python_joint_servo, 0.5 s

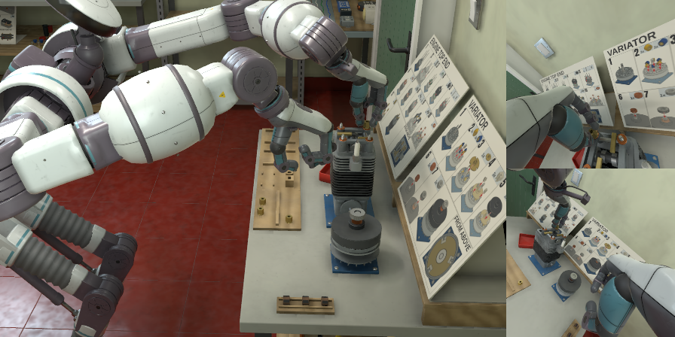R joints -5 106 61 101 102 -68 7, 719 -443 287, 0 0 -100, 94 35 0, 9, tips 24 37 133, 26 79 135, 9 54 93. L joints 142 6 -90 73 64 -103 96, 880 -111 243, 5 3 -100, -82 -57 -6, 0, tips 11 -47 153, 35 -66 154, 9 -55 88. Torso joints 276. Base. Camera 686 -1513 896, -5 87 -49, 100 5 -1
right.servo_j([-0.094, 1.855, 1.065, 1.770, 1.780, -1.185, 0.114])
right.gripper.move(0.009)
right.move_thumb(0.024, 0.037, 0.133)
right.move_index(0.026, 0.079, 0.135)
right.move_middle(0.009, 0.054, 0.093)
left.servo_j([2.472, 0.102, -1.565, 1.266, 1.111, -1.792, 1.670])
left.gripper.move(0.000)
left.move_thumb(0.011, -0.047, 0.153)
left.move_index(0.035, -0.066, 0.154)
left.move_middle(0.009, -0.055, 0.088)
torso.move(0.276)
base.move(0.000, 0.000, 0.000)

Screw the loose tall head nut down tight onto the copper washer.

right.move_thumb(0.024, 0.038, 0.133)
right.move_middle(0.009, 0.054, 0.092)
left.servo_j([2.471, 0.102, -1.565, 1.266, 1.110, -1.792, 1.669])
left.gripper.move(0.007)
left.move_thumb(0.019, -0.038, 0.152)
left.move_index(0.027, -0.077, 0.154)
left.move_middle(0.009, -0.055, 0.087)
